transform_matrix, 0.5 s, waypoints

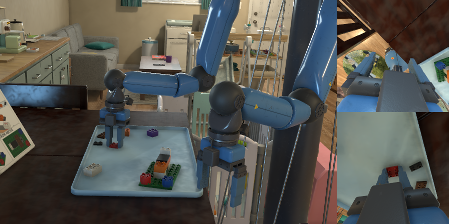R 459 -343 19, 0 0 -100, 56 -83 0, 31. L 536 217 100, 0 0 -100, 0 -100 0, 94. Base. Camera 1182 784 547, -62 -73 -29, -77 64 4
right matrix: 0.830 0.558 0.000 0.459 0.558 -0.830 0.001 -0.343 0.001 -0.001 -1.000 0.019; gripper: 0.031
left matrix: 1.000 0.001 -0.001 0.536 0.001 -1.000 -0.001 0.217 -0.001 0.001 -1.000 0.100; gripper: 0.094
base: 0.000 0.000 0.000

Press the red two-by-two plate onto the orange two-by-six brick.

right matrix: 0.826 0.564 0.001 0.471 0.564 -0.826 0.001 -0.314 0.001 0.000 -1.000 0.035; gripper: 0.021
left matrix: 1.000 0.001 -0.002 0.536 0.001 -1.000 -0.001 0.217 -0.002 0.001 -1.000 0.100
